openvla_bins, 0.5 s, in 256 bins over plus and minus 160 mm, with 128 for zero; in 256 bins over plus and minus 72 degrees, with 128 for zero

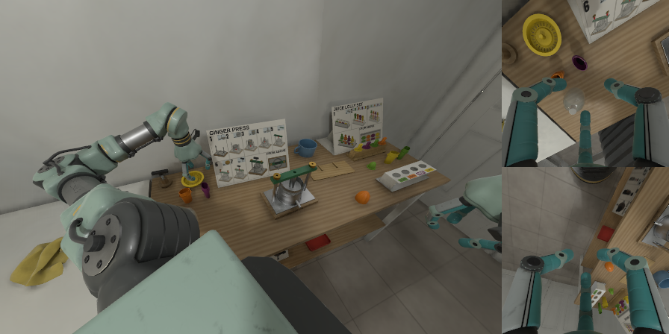R 437 132 362, 4 69 72, -20 -70 68, 42, tips 0 -29 147, 25 14 147, -24 15 146. L -219 11 679, 7 66 75, 95 -27 15, 66, tips 0 41 147, 35 -20 146, -36 -21 146. Base. Head 48 43. Camera 694, 0 -73 -69

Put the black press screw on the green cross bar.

128 128 128 128 128 128 75 128 128 128 128 128 128 128 128 128 80 121 152 126 103 102 117 128 128 128 128 128 128 128 128 128 128 128 128 128 128
